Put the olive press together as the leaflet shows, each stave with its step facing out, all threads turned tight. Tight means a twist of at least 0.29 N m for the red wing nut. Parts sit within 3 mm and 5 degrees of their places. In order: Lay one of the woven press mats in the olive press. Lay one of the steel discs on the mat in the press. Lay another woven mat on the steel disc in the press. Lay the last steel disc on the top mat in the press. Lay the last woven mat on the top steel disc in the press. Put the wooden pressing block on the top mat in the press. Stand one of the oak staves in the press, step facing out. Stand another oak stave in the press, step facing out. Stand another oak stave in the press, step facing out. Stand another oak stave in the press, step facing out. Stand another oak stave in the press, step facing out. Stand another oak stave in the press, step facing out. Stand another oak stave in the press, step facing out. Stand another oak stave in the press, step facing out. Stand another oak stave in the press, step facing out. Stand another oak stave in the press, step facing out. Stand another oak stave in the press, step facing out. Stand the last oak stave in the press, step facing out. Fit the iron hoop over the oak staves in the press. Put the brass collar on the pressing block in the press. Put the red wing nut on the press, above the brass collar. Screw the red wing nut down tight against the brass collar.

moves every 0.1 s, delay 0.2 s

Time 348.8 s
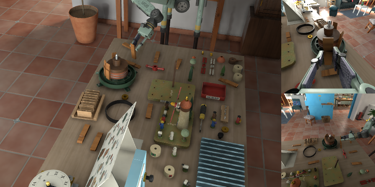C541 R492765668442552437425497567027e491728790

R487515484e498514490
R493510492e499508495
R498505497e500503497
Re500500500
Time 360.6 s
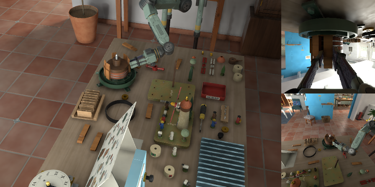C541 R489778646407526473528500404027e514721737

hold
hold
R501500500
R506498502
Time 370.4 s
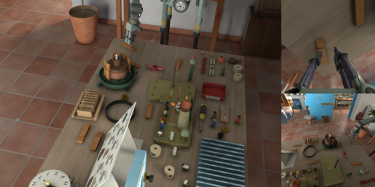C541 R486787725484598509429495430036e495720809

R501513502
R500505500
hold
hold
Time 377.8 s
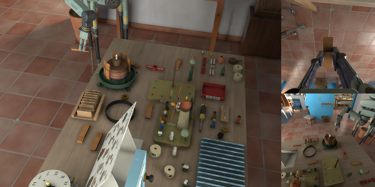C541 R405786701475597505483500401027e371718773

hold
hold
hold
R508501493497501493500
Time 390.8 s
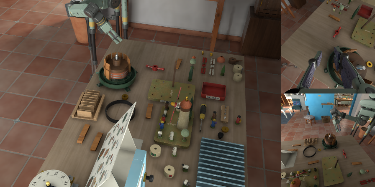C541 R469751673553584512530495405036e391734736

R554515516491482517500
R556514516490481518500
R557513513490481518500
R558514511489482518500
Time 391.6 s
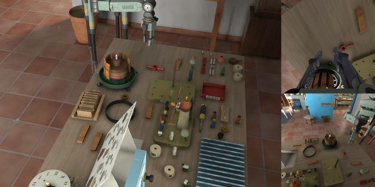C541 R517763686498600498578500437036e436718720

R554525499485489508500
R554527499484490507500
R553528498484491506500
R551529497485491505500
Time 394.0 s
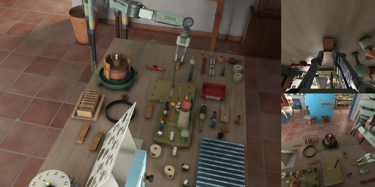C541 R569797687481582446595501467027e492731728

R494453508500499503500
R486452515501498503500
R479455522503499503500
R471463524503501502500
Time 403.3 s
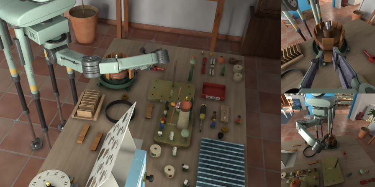C541 R491764616441561552569505572027e441725563

R492510508501500500500
R497503503
hold
R500500500
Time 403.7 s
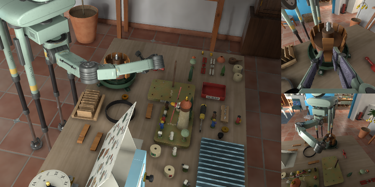C541 R486769621440557556568500573027e437731558

R499501501
R496502504
R493504506
R495505505
R498507502
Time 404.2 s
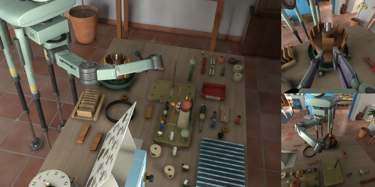C541 R485770622440557556568500573027e437731558

R500509500
R500510500
R500512500
R500512500
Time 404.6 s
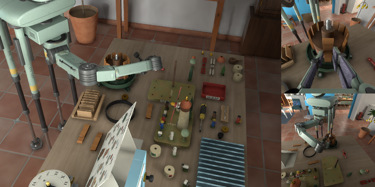C541 R484773623440557556568500573027e436732557

R500508500
hold
hold
R500500500500500500510
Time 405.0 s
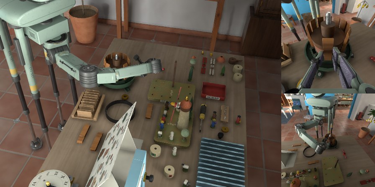C541 R484777623440557556568500573027e437735556

R500500500500500500505
hold
hold
R501499500
R504496497
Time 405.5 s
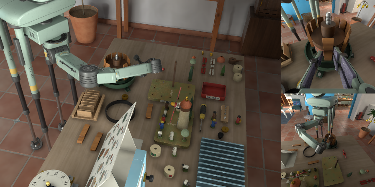C541 R484777623440557556568500573032e437735556

R507491493e504494504
R512486487499501500500e506490506
R514485482496502500504
R512498477486507499500
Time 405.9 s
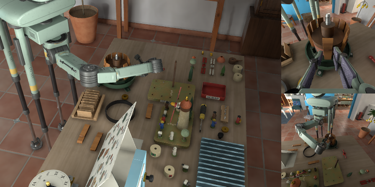C541 R486775622440557556568500573032e437734557

R510514472476513497500
R510522467471516496500
R512523464469517494500e487469502
R515520464470517492500
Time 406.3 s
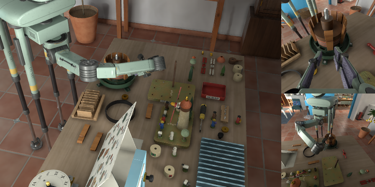C541 R492776610449572547578515561036e435724558

R518517463470517491500e491482502
R521514464471518490500e494497497
R524511465472518488500e496505495
R526509463472518487500e499507496
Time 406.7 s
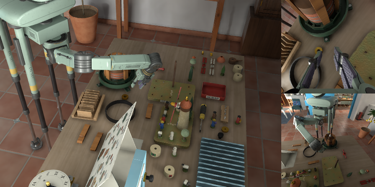C541 R499784594469593520593525528036e431716559

R527508461473518487500e503507499
R526508464477516488500e506507501
R522509470482512490500e506505502
R514514481489507493500
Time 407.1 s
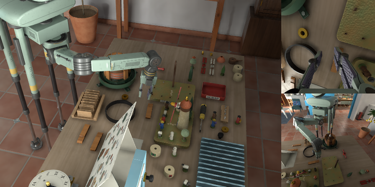C541 R511788578489599488599511494036e432719558

R506518492495502497500
R501514499
hold
hold
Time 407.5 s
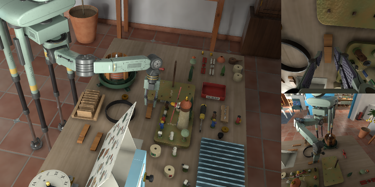C541 R516793571495597475599501485036e434721558

hold
R500509500
R499516499500501500481
R499512500
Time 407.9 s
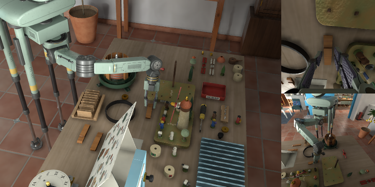C541 R516794571495597475599501485036e434722558

R500504500
hold
hold
hold
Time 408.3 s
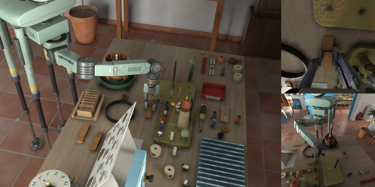C541 R516799571495597475599501484028e434724558

hold
hold
R500498500
R500487500
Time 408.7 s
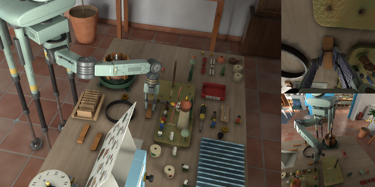C541 R516799571495597475599501484027e434724558

R498475501502499500500
R490465505509499501500
R479462510517499502500
R468469516526499504500
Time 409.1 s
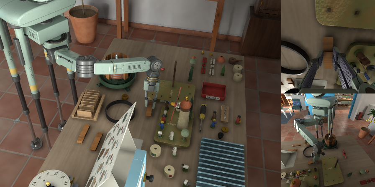C541 R515793572495597476599501485027e433721558

R458476521533499505500
R453484523536500505500
R451488525537501503500
R451488528537502500500
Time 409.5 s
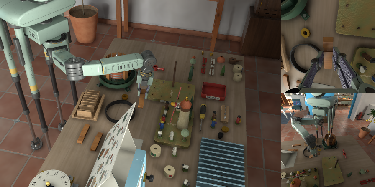C541 R502780578491599510599511489027e420722550

R451485530537503497500
R456482531536505493500e439551487
R458479534536507489500e434556494
R462481533533509487500
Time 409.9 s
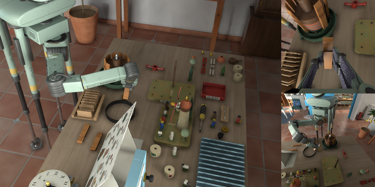C541 R481774589491580559599516493027e398738539

R466487532531510488500
R474495529525510490500
R481504527519509493500
R491509524510505496500
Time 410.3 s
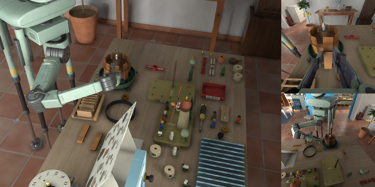C541 R465767603512543589599503485027e370764539

R500512519504501498500
R502508511
hold
hold
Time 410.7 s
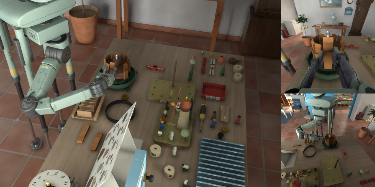C541 R460770613522525594597500477027e360780546

R500500500
R501501501
R502503506
R502504510
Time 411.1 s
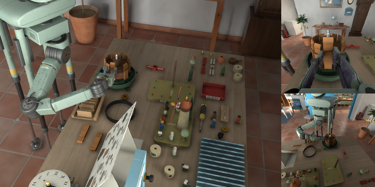C541 R460771614522525594597500478027e360780546

R501505508
R500507503
R500509500
R500510500
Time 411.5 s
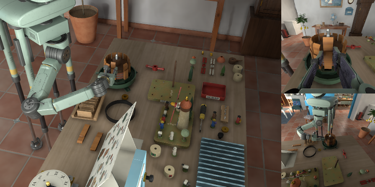C541 R460773617522525594597500478027e361781546

R500511500
R500512500
R500508500
hold
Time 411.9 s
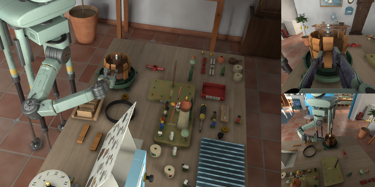C541 R460778617522525594597500478027e360784548

hold
R500500500500500501510
R500500500500500501505
hold
hold
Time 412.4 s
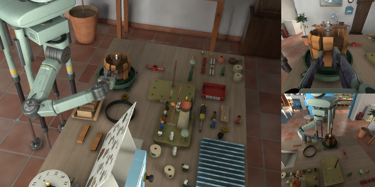C541 R460779617522525594597500478028e360784548

R500499499
R499497494
R497495487
R495491477498501500500
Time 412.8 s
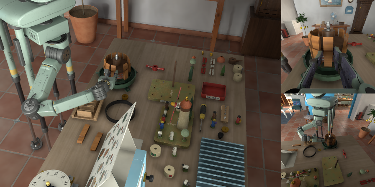C541 R460779617521525594597501478032e360784548

R493488469495501501504
R492492456487502503500e492466491
R492500446479502504500e491454489
R493506440475502505500e496451490
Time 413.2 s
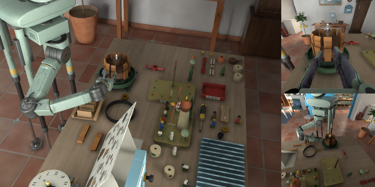C541 R458775605522531592597500476033e356776546

R494510438475501505500e498458493
R494513436475500505500e502460494
R494515437476500505500
R492514437477500506500
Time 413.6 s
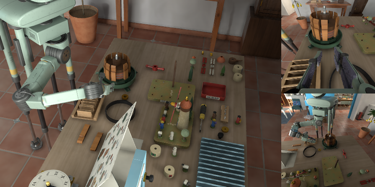C541 R456776582522559577597498474036e355761543

R489513436476500508500
R488511437476500509500
R487509437475500509500
R487510435472499510500e507467501
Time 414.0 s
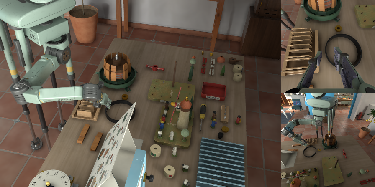C541 R452783551515586549597498475036e357745541

R489511437471499510500
R492514444472499509500
R495517454476499507500
R497520471484499504500
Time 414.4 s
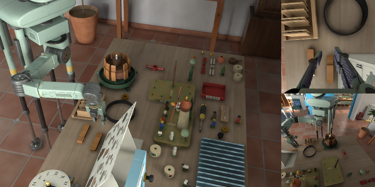C541 R448786524502599512597501476036e360734542

R499521487492500501500
R500515496
hold
hold
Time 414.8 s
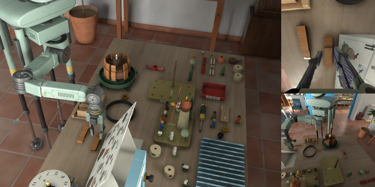C541 R447793514497600493597501476036e361733542

hold
R500509501
R500516501500500500481
R500512500
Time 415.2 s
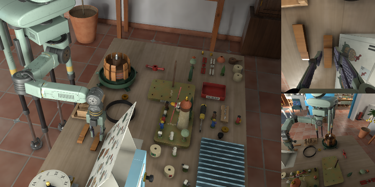C541 R447796513498600492597500476036e361735542

hold
hold
hold
hold
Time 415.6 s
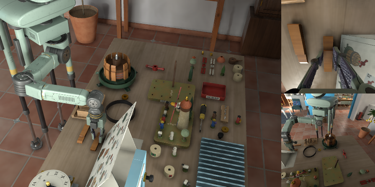C541 R447799513498600493597501476028e361736541

R500498501
R500487500
R501475501500499500500
R503463509504498500500
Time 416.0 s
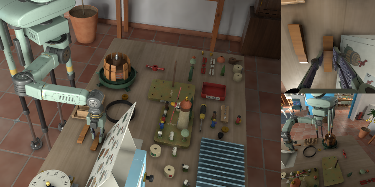C541 R447798514498600493597501476027e360736541

R506456519510496501500
R510458533516492502500
R512464544521489503500
R512470553524487504500e524485499
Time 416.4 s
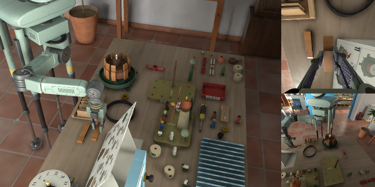C541 R449780522497600505598504483027e364729542

R510476556524485506500e526487499
R510480559524484507500e530488499
R511485559523485508500e533493499
R515485559524486508500e537503497
